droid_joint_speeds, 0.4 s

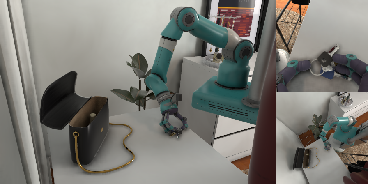R joints -48 57 108 50 66 -102, 165 364 7, -69 39 -60, 39 91 15, 36, tips 0 -25 108, 10 23 109, -10 28 109. Torso joints 498. Camera -84 1029 449, 51 -77 -39, -83 -56 3

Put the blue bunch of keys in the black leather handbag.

[-0.03, -0.15, 0.08, 0.00, -0.03, 0.17, 0.87, 0.000, 0.023, -0.009, 0.000, -0.021, -0.007, 0.000, -0.020, -0.007, 0.000]
